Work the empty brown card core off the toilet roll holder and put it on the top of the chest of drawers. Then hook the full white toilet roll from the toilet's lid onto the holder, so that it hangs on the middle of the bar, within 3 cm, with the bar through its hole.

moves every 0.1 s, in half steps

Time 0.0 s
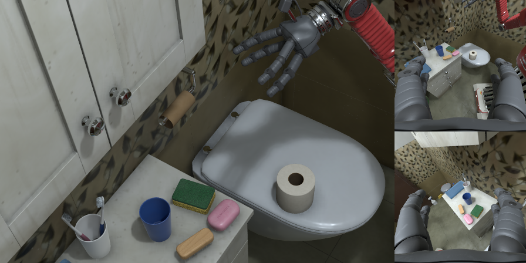C552 R511756480417538458469532589126t518426647i518574647m482574647r482426647e605802513 L525758338484543589599505516126t518574647i518426647m482426647r482574647e580795259

R502498501 L502498501
R495512496504500501500t500504500i500496500m500496500r500504500
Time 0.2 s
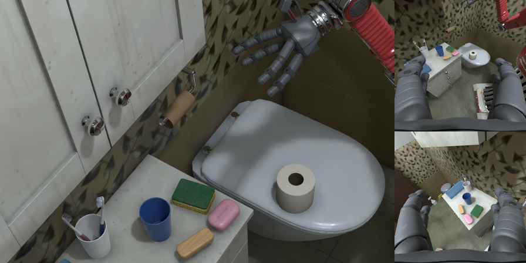C552 R511756480417538458469532590126t518426647i518573647m482573647r482427647e605802513 L525758338484543589599505516126t518574647i518426647m482426647r482574647e580795259

R483536488511500504500t500507500i500493500m500493500r500507500
R472558483520500504500t500510500i500491500m500491500r500509500
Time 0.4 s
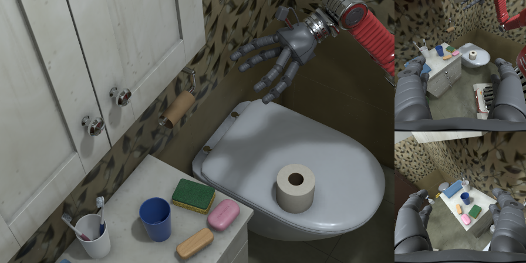C552 R509762478417539460469527591120t518432647i518568647m482568647r482432647e606803512 L525758338484543589599505516126t518574647i518426647m482426647r482574647e580795259

R464570482524498503500t500510500i500490500m500490500r500510500
R460578481528498504500t500508500i500490500m500490500r500510500
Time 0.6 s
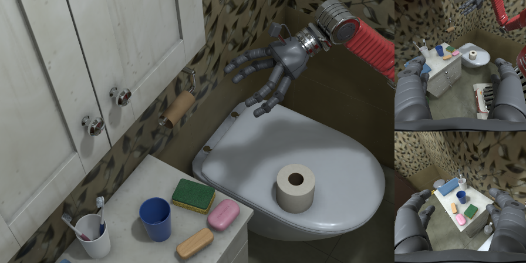C552 R504770476417541463468518593107t518439647i518561647m482561647r482439647e607805511 L525758338484543589599505516126t518574647i518426647m482426647r482574647e580795259

R455584482530498503500t500506500i500490500m500490500r500511500
R454586486535498502500t500505500i500489500m500489500r500511500
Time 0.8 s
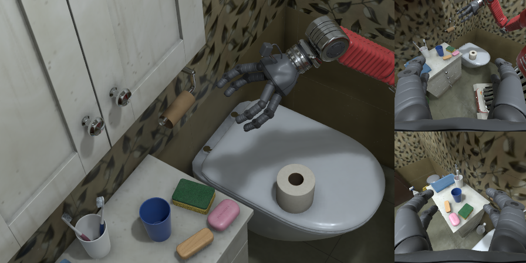C552 R499780474417545468467506594097t518443647i518555647m482555647r482445647e609806510 L525758338484543589599505516126t518574647i518426647m482426647r482574647e580795259

R454580492535498501500t500506500i500489500m500489500r500511500
R457574497537498497500t500507500i500489500m500489500r500510500
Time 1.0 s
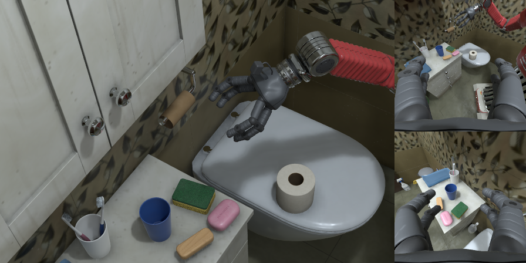C552 R494789474417549473466494594086t518446647i518548647m482548647r482452647e608806511 L525758338484543589599505516126t518574647i518426647m482426647r482574647e580795259

R458568502537496495500t500507500i500496500m500496500r500504500
R460558507537496495500t500508500i500496500m500496500r500504500e478462523
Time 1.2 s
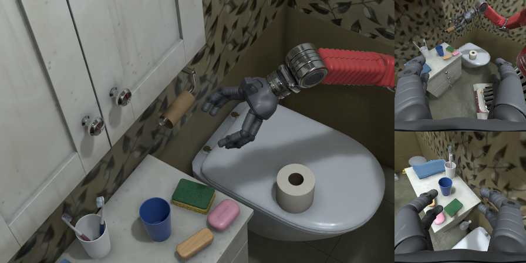C552 R490796474418554479464481592078t518451647i518545647m482545647r482455647e606803513 L525758338483543589599505516126t518574647i518426647m482426647r482574647e580795259

R465552512535496494500t500498500i500498500m500498500r500502500
R468544515536496492500t500505499i500484498m500484498r500516498
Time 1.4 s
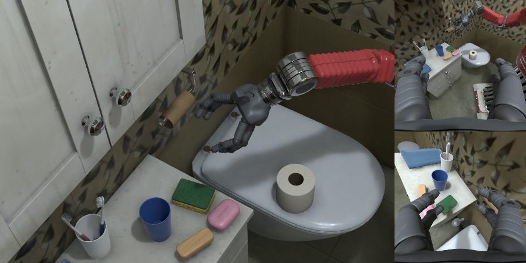C552 R486802476420558485462470588076t518451647i518543647m482543647r482457647e604798515 L525758338483543589599505516126t518574647i518426647m482426647r482574647e580795259

R469536520535496490500t500500499i500499500m500499500r500501500
R470528524535498488500t500504500
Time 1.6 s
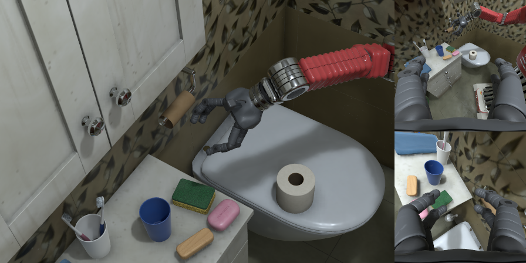C552 R483805477422562490460463584066t518454646i518536646m482536646r482464646e600793517 L525758338483543589599505516126t518574647i518426647m482426647r482574647e580795259

R473522527533498487500t500503500
R476516530534496485500i500503500m500503500r500497500
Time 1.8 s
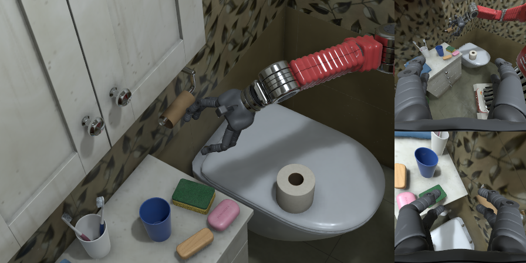C552 R480808481425566498458454578070t518456647i518542647m482542647r482458647e595787519 L525758338483543589599505516126t518574647i518426647m482426647r482574647e580795259

R479512533532496485500
R478506537534498483500
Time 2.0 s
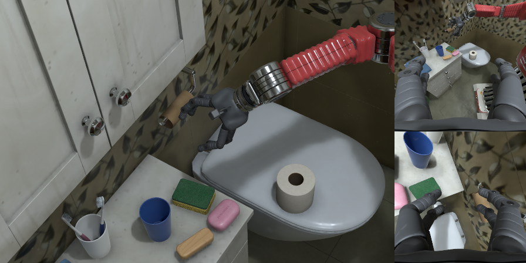C552 R478810484429570505454447571070t518457646i518543647m482543647r482457647e591779521 L525758338483543589599505516126t518574647i518426647m482426647r482574647e580795259

R481504542533498483500
R484496545533498483500
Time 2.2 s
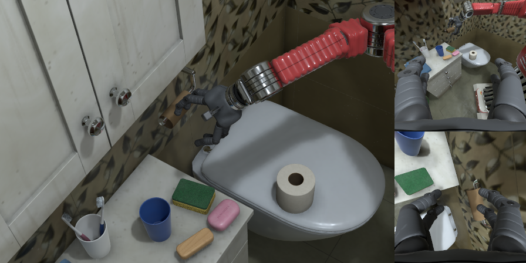C552 R475811489433573514450442564070t518457646i518543647m482543647r482457647e586773521 L525758338483543589599505516126t518574647i518426647m482426647r482574647e580795259

R486496546531498482500
R487492542529498482500
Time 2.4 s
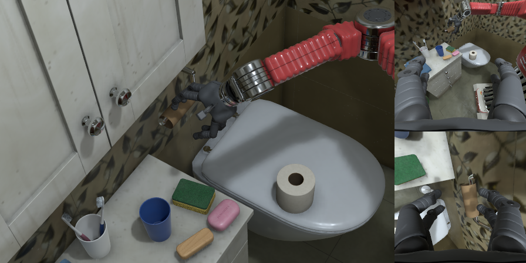C552 R474810494438575522446438557070t518457646i518543647m482543647r482457647e582774520 L525758338483543589599505516126t518574647i518426647m482426647r482574647e580795259

R491490537526498483500
R492488533523500486500
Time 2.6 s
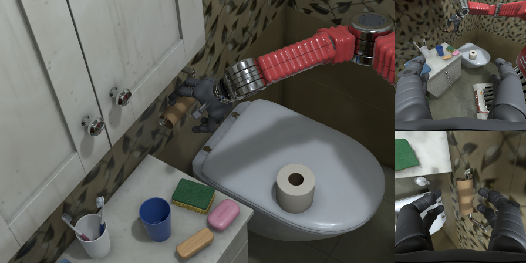C552 R473810498443577529441437550070t518457646i518543647m482543647r482457647e579777518 L525758338484543589599505516126t518574647i518426647m482426647r482574647e580795259

R494488532520500489500
R495492522513500491500
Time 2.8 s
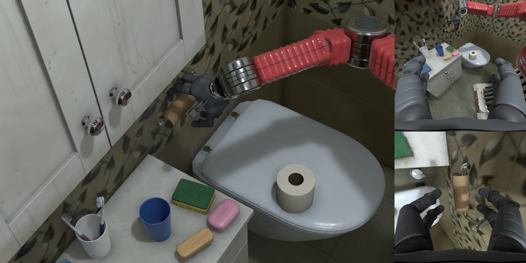C552 R472809503446577536438436545070t518457646i518543647m482543647r482457647e577778517 L525758338484543589599505516126t518574647i518426647m482426647r482574647e580795259

R499494510
hold
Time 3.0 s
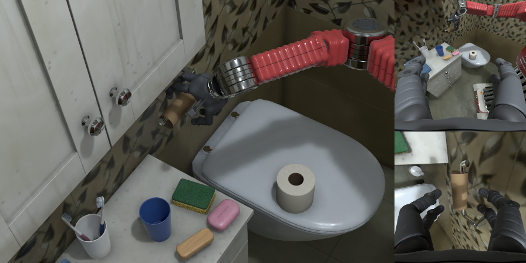C552 R472809503448577537437436544070t518457646i518543647m482543647r482457647e576778516 L525758338484543589599505516126t518574647i518426647m482426647r482574647e580795259

hold
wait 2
R502494501
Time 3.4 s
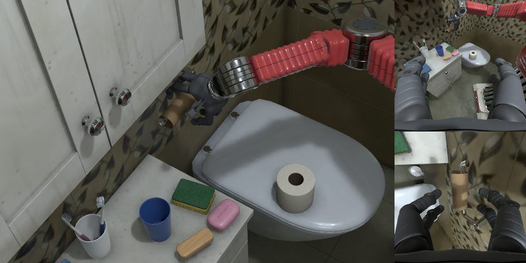C552 R472809503447577537437436544070t518457646i518543647m482543647r482457647e576778516 L525758338484543589599505516126t518574647i518426647m482426647r482574647e580795259

hold
hold
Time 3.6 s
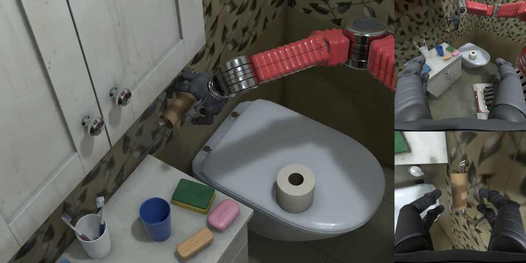C552 R472808503447577537437436544070t518457646i518543647m482543647r482457647e576778516 L525758338484543589599505516126t518574647i518426647m482426647r482574647e580795259

hold
R494510506t500502501i500498500m500498500r500502500
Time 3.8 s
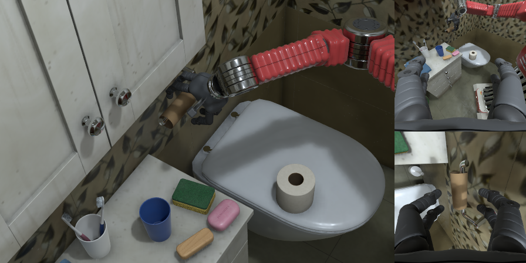C552 R472808503447577537437436544070t518457646i518543647m482543647r482457647e576778516 L525758338484543589599505516126t518574647i518426647m482426647r482574647e580795259

R486522512t500505501i500495500m500495500r500505500
R481532515t500505500
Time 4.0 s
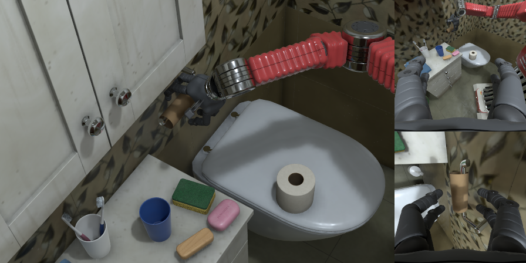C552 R470811505448577537437436544066t518459647i518541647m482541647r482459647e575779516 L525758338484543589599505516126t518574647i518426647m482426647r482574647e580795259

R478532516t500505500i500495500m500495500r500505500
R481530515t500507499i500490499m500490499r500510499
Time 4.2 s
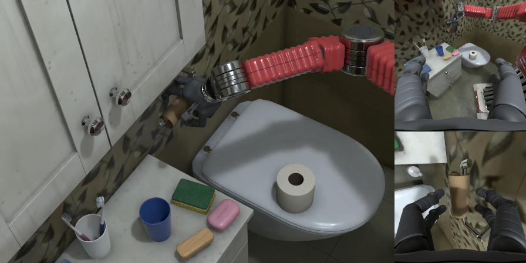C552 R467815507448577537437436544058t518464647i518537647m482537647r482463647e574781515 L525758338484543589599505516126t518574647i518426647m482426647r482574647e580795259

R486522512t500501500i500499500m500499500r500501500
R494510506i500501500m500501500r500499500
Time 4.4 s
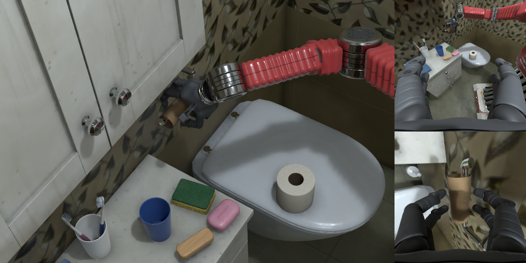C552 R466818508448577537437436544053t518465647i518534647m482534647r482466647e573783514 L525758338484543589599505516126t518574647i518426647m482426647r482574647e580795259

Rt500498500
Ri500501500m500501500r500499500
hold
Rt500502500i500498500m500498500r500502500
Rt500505500i500495500m500495500r500505500
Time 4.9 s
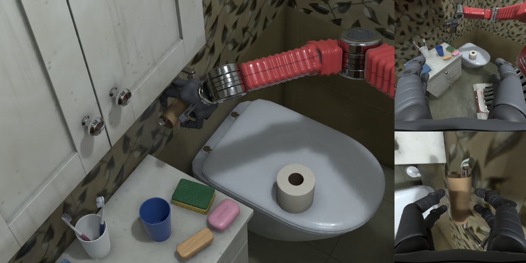C552 R466818508447577537437436544055t518464647i518536647m482536647r482464647e573783514 L525758338484543589599505516126t518574647i518426647m482426647r482574647e580795259

Rt500509500i500491500m500491500r500509500
Rt500510500i500489500m500489500r500511500
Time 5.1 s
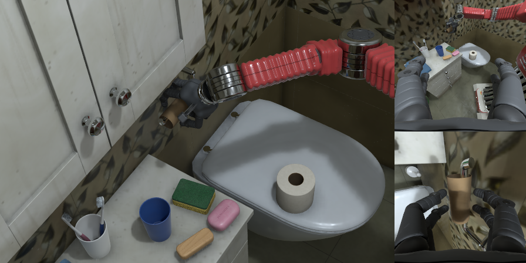C552 R466818508447577537437436544047t518469647i518532647m482532647r482468647e573783514 L525758338484543589599505516126t518574647i518426647m482426647r482574647e580795259

Rt500511500i500488500m500488500r500512500
Rt500502499i500497499m500497499r500503499
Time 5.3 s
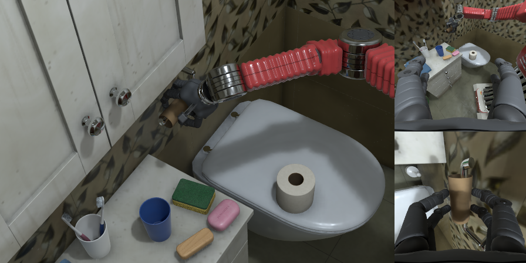C552 R466818508447577537437436544040t518473648i518528648m482528648r482472648e573783514 L525758338484543589599505516126t518574647i518426647m482426647r482574647e580795259

Rt500504498i500492497m500493497r500507497
Rt500506497i500489496m500490496r500509496
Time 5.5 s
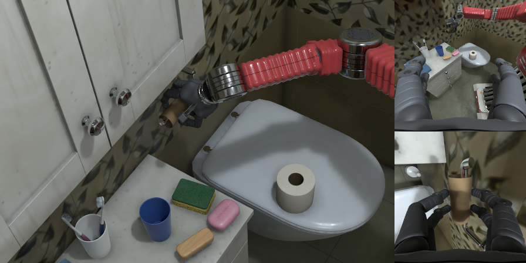C552 R466818508447577537437436544040t518473647i518528647m482527646r482472646e573783514 L525758338484543589599505516126t518574647i518426647m482426647r482574647e580795259

Ri500490497m500491497
Ri500491498m500492498r500509498
hold
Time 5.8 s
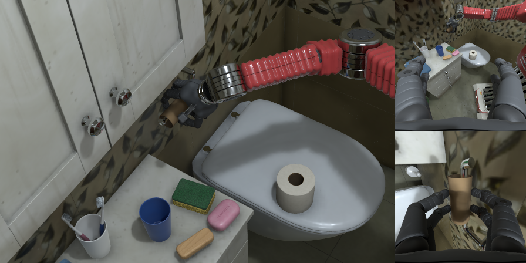C552 R466818508447577537437436544039t518473646i518527646m482527646r482472646e573783514 L525758338484543589599505516126t518574647i518426647m482426647r482574647e580795259

hold
R497482495
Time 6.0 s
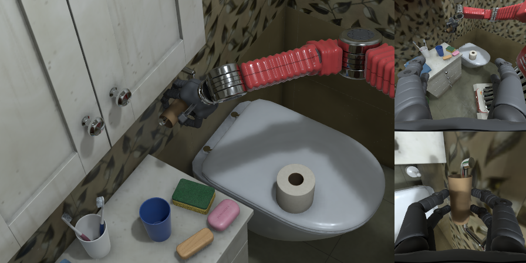C552 R466818508447577537437436544039t518473646i518528646m482527646r482472646e573783514 L525758338484543589599505516126t518574647i518426647m482426647r482574647e580795259

R491470489499498502500
R478472470
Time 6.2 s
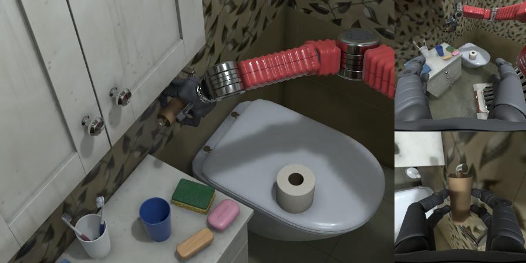C552 R465815507447577536437436544039t518473646i518528646m482527646r482472646e572783513 L525758338484543589599505516126t518574647i518426647m482426647r482574647e580795259

R468486455
R463494445
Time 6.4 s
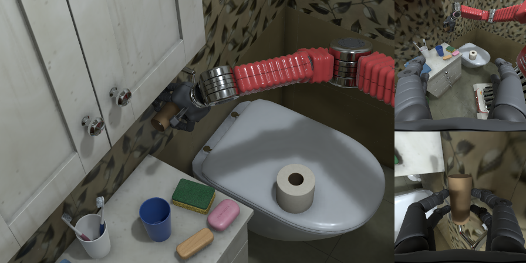C552 R460814500447577536437436544039t518473646i518528646m482527646r482472646e567786509 L525758338484543589599505516126t518574647i518426647m482426647r482574647e580795259

R463496445
R463496445
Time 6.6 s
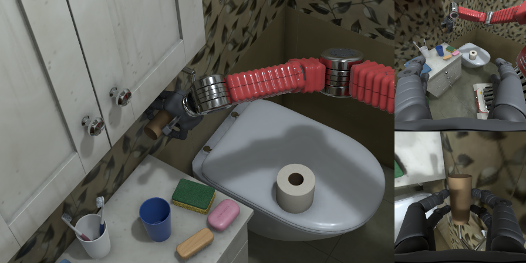C552 R457814496447577536437436544039t518473646i518528646m482527646r482472646e562789505 L525758338484543589599505516126t518574647i518426647m482426647r482574647e580795259

R461498442
R463498443
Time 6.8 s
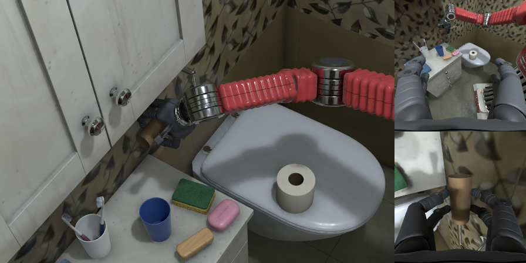C552 R452814488447577536437436544039t518473646i518528646m482527646r482472646e557791499 L525758338484543589599505516126t518574647i518426647m482426647r482574647e580795259

R463500443
R466508448497498497500
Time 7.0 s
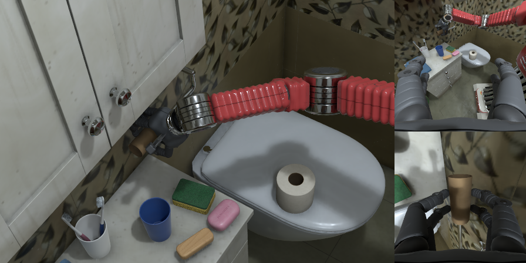C552 R449814484447577536437436544039t518473646i518528646m482527646r482472646e552792494 L525758338484543589599505516126t518574647i518426647m482426647r482574647e580795259

R469524451490498491500
R476548463482496484500
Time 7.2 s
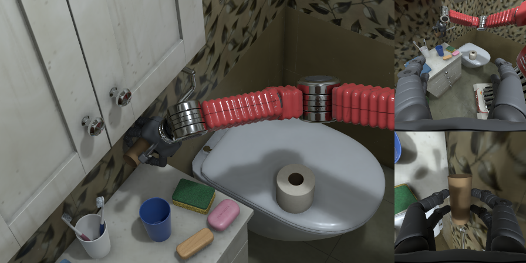C552 R444818477450581532434441546039t518473646i518528646m482527646r482472646e548793489 L525758338484543589599505516126t518574647i518426647m482426647r482574647e580795259

R482570476478496476500
R485582487476498470500 L502496501
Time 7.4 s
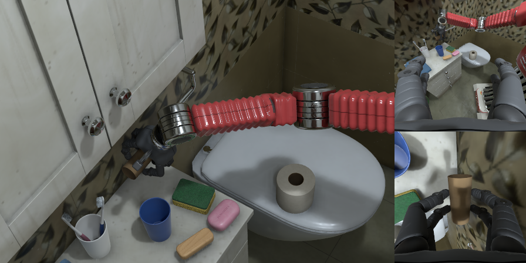C552 R443827475458588524428452549039t518473646i518528646m482527646r482472646e545794484 L525758338483543589599505516126t518574647i518426647m482426647r482574647e580795259

R486582491478500468500
R486584498485502472500
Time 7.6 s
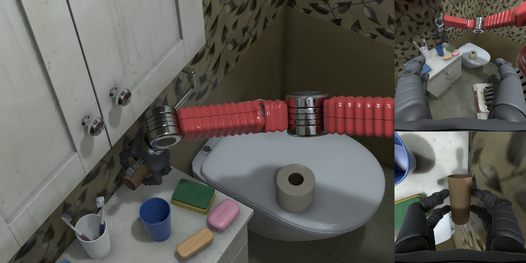C552 R441836474469594517423465553039t518473646i518528646m482527646r482472646e541793478 L525758338483543589599505516126t518574647i518426647m482426647r482574647e580795259

R487580502492504479500
R495562503497502489500
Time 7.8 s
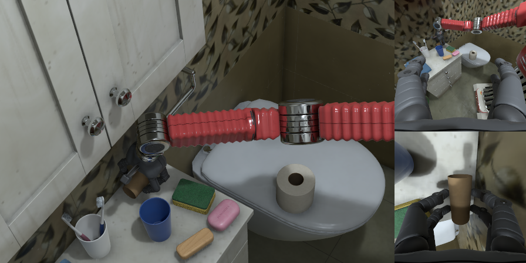C552 R440845474476596515421472555039t518473646i518528646m482527646r482472646e537791472 L525758338484543589599505516126t518574647i518426647m482426647r482574647e580795259

R499544502499500496500
R503532503
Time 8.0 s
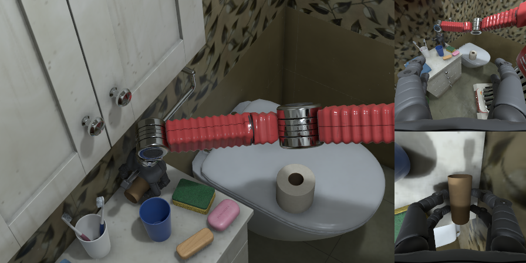C552 R440849474477596515421473555039t518473646i518528646m482527646r482472646e536792469 L525758338484543589599505516126t518574647i518426647m482426647r482574647e580795259

R502520501
R502510501
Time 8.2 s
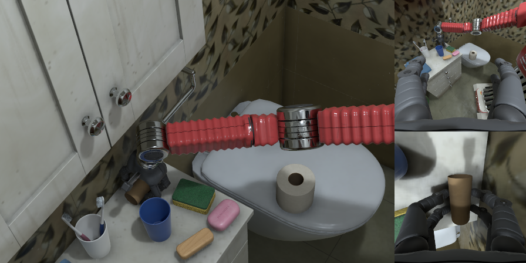C552 R440851474477596515421472554039t518473646i518528646m482527646r482473646e536792469 L525758338484543589599505516126t518574647i518426647m482426647r482574647e580794259

hold
hold
R500498500
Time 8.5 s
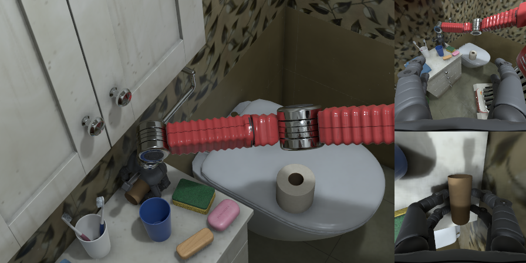C552 R440851474477596515421472554039t518473646i518528646m482527646r482473646e536792469 L525758338484543589599505516126t518574647i518426647m482426647r482574647e580795259

hold
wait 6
Rt500505499r500508499
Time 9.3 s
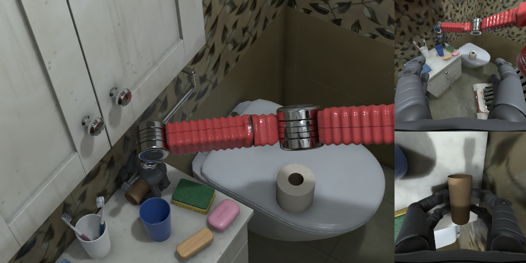C552 R440851474477596515421472554039t518473646i518528646m482527646r482472646e536792469 L525758338484543589599505516126t518574647i518426647m482426647r482574647e580795259

Rt500503499i500496499m500496499r500504499
Rt500500499i500500501m500500501r500501500
Rt500499500i500501500m500501500r500499500
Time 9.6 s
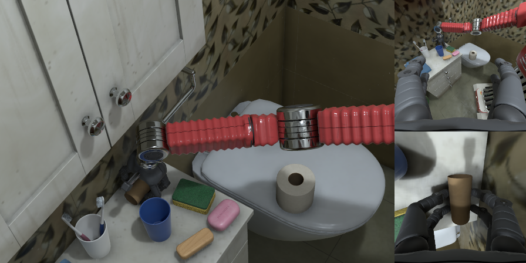C552 R440851474477596515421472554040t518473646i518528646m482528646r482472646e536792469 L525758338484543589599505516126t518574647i518426647m482426647r482574647e580795259

hold
R502496501t500499500i500500499m500500499r500499500
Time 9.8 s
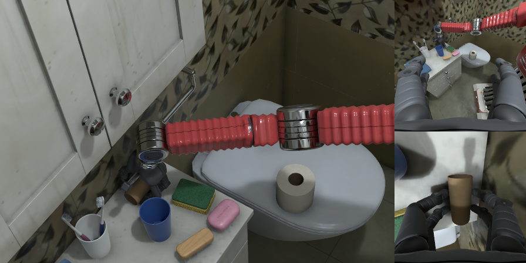C552 R440851474477596515421472554042t518472646i518529647m482529647r482471646e536792469 L525758338484543589599505516126t518574647i518426647m482426647r482574647e580795259

Rt500498500i500501500m500501500r500498500
Rt500495500i500506500m500506500r500494500
